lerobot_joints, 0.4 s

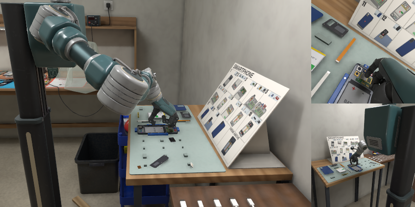R joints 59 45 -92 123 30 -72 89, 424 -40 877, -14 13 -98, 99 3 -14, 38, tips 15 10 114, 15 83 115, 6 43 74, -10 40 66, -21 39 59. Torso joints 766. Base. Camera 308 -979 1306, 9 94 -33, 100 -8 2
{"j1.pos": 59.0, "j2.pos": 44.7, "j3.pos": -92.1, "j4.pos": 122.9, "j5.pos": 29.7, "j6.pos": -72.1, "j7.pos": 88.8, "grip.pos": 40, "thumb_x.pos": 14.8, "thumb_y.pos": 10.1, "thumb_z.pos": 114.3, "index_x.pos": 15.3, "index_y.pos": 83.5, "index_z.pos": 114.8, "middle_x.pos": 6.4, "middle_y.pos": 43.4, "middle_z.pos": 73.8, "ring_x.pos": -10.0, "ring_y.pos": 39.9, "ring_z.pos": 65.8, "little_x.pos": -21.4, "little_y.pos": 39.0, "little_z.pos": 59.2, "t1.pos": 765.7, "forward.pos": 0.0, "left.pos": 0.0, "turn_left.pos": 0.0}

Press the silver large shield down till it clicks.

{"j1.pos": 57.3, "j2.pos": 44.0, "j3.pos": -92.5, "j4.pos": 120.6, "j5.pos": 28.4, "j6.pos": -70.6, "j7.pos": 89.1, "grip.pos": 40, "thumb_x.pos": 14.6, "thumb_y.pos": 10.6, "thumb_z.pos": 113.5, "index_x.pos": 15.3, "index_y.pos": 83.9, "index_z.pos": 115.1, "middle_x.pos": 6.5, "middle_y.pos": 43.5, "middle_z.pos": 73.1, "ring_x.pos": -10.0, "ring_y.pos": 39.7, "ring_z.pos": 65.8, "little_x.pos": -21.1, "little_y.pos": 39.0, "little_z.pos": 59.2, "t1.pos": 765.7, "forward.pos": 0.0, "left.pos": 0.0, "turn_left.pos": 0.0}
